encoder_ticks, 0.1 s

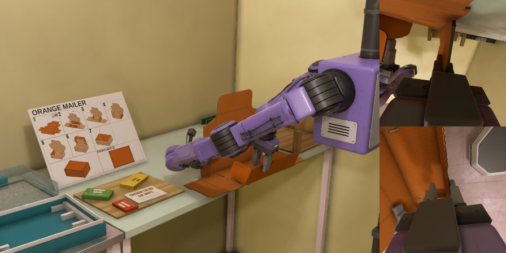R joints 82 12 72 102 36 99 -24, 411 9 885, 20 -15 -97, -98 1 -21, 35. L joints 55 25 100 44 138 81 -138, 584 64 898, -1 -99 -16, 100 -1 1, 6. Torso joints 825. Base. Camera -596 1466 1554, 65 -70 -29, -73 -69 1
2978,2187,2872,3207,2455,3175,1779,35,2673,2338,3191,2550,3615,2967,477,6,825,0,0,2048

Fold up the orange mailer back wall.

3002,2213,2890,3250,2467,3184,1776,32,2675,2338,3189,2550,3611,2963,477,0,825,0,0,2048
